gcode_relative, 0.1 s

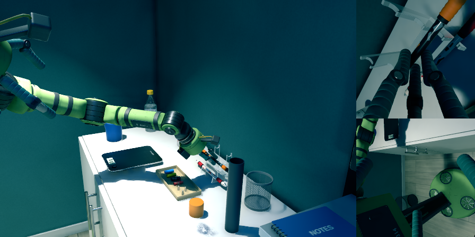R 444 -27 1230, -3 73 -68, 91 -26 -32, 102. L 602 595 854, 49 49 -73, 35 -87 -35, 16. Camera 818 -380 1355, -32 89 -33, 94 34 0

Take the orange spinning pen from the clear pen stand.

T2 G91 G1 X-4.2 Y-16.3 Z13.8 A-1.4 B2.8 C-2.8 S0.1
